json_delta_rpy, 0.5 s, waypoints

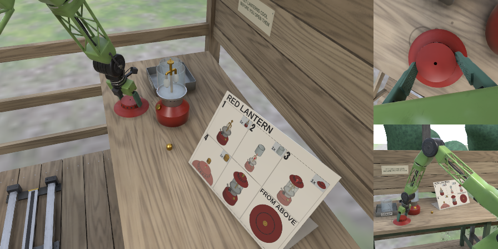R 896 265 35, 32 10 -94, 30 -95 0, 89. Camera 368 -642 800, 52 54 -66, 72 -69 0

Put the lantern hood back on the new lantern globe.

{"arm": {"position": {"x": 45.6, "y": -23.2, "z": 181.9}, "rotation": {"roll": 0.0, "pitch": 0.0, "yaw": -2.2}, "grip": 0.77}}
